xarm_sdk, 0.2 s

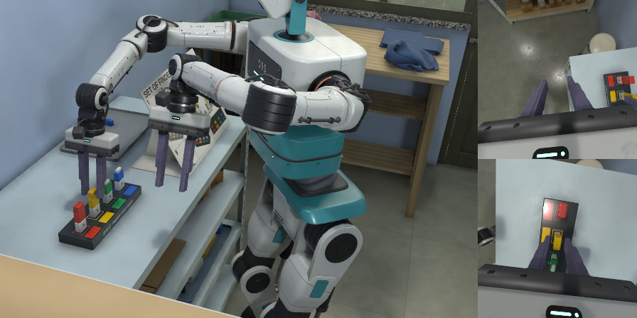R 576 -74 106, 8 10 -99, 79 -62 0, 33. L 427 167 251, 21 27 -94, 79 -62 0, 46. Base. Camera 708 1245 962, -33 -80 -50, -93 35 4
right.set_servo_cartesian([575.8, -73.7, 106.4, 180.0, -7.4, 51.8])
right.set_gripper_position(219)
left.set_servo_cartesian([427.1, 166.7, 250.5, 179.8, -20.1, 52.0])
left.set_gripper_position(304)
base.move(0.0, 0.0, 0.0)

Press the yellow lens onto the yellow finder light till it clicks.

right.set_servo_cartesian([575.7, -73.7, 106.4, 180.0, -7.6, 51.7])
left.set_servo_cartesian([426.9, 166.7, 250.4, 179.8, -20.1, 52.0])
base.move(-0.2, 0.0, 0.0)
